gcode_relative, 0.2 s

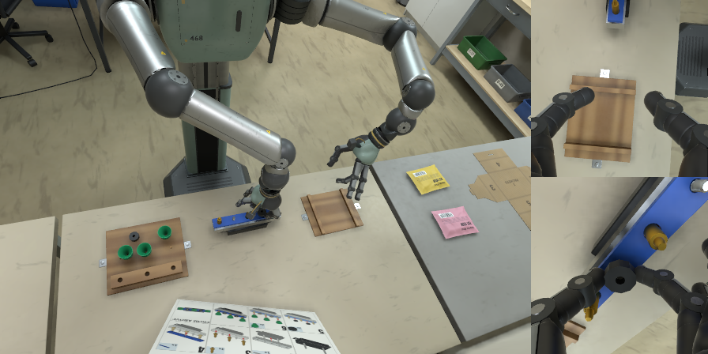R 540 82 89, -1 0 -100, -73 -69 1, 23, tips 0 -21 144, 23 78 145, 0 20 146, -23 78 145. L 513 313 234, 6 -53 -85, -100 -2 -5, 46, tips 0 32 145, 23 -103 129, 0 -31 147, -23 -102 129. Base. Camera 910 -149 972, -47 27 -84, 27 95 15

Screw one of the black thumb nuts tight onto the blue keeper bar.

T1 G91 G1 X-1.1 Y-0.9 Z-0.3 A0.0 B-0.4 C-6.0 S8.1
T2 G91 G1 X0.0 Y0.0 Z0.0 A0.0 B0.0 C0.0 S45.9
